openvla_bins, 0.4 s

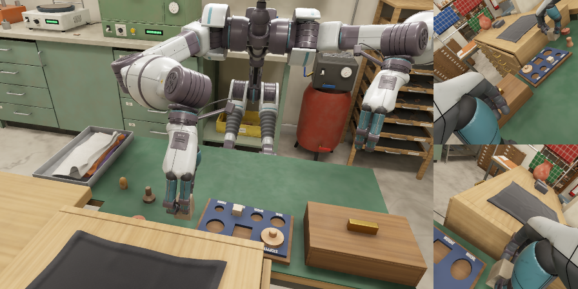R -73 124 701, -3 85 52, -18 51 -84, 32, tips 21 32 153, 30 84 154, 6 85 155. L 380 -18 786, -2 85 52, 47 -46 76, 49, tips 21 -23 153, 30 -93 155, 6 -93 155. Camera 576, 3 -85 -53

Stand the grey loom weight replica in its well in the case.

168 133 121 127 139 134 37 128 128 128 128 128 128 128 128 128 128 128 128 128 128 128 106 128 128 128 128 128 128 128 128 128
